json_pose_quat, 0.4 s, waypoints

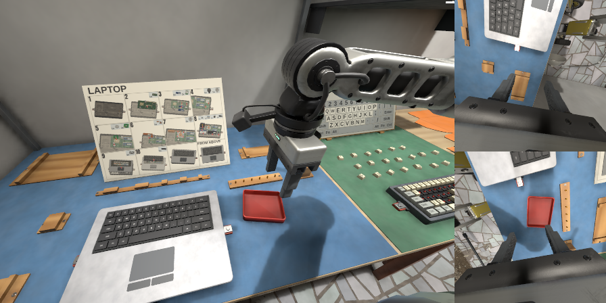R 312 -194 164, 1 1 -100, 100 -9 1, 60. L 289 289 196, 0 0 -100, -100 9 0, 60. Base. Head -17 39. Camera 122 -25 423, 74 -23 -63, -29 -96 0
{"right": {"position": [0.312, -0.194, 0.164], "rotation": [0.000, 0.738, 0.674, 0.005], "gripper": 0.060}, "left": {"position": [0.289, 0.289, 0.196], "rotation": [0.000, -0.673, 0.740, -0.001], "gripper": 0.060}, "base": [0.000, 0.000, 0.000], "head": [-0.298, 0.681]}

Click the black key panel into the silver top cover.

{"right": {"position": [0.293, -0.274, 0.192], "rotation": [0.001, 0.738, 0.674, 0.000]}, "left": {"position": [0.289, 0.290, 0.196], "rotation": [0.001, -0.673, 0.740, 0.000]}}
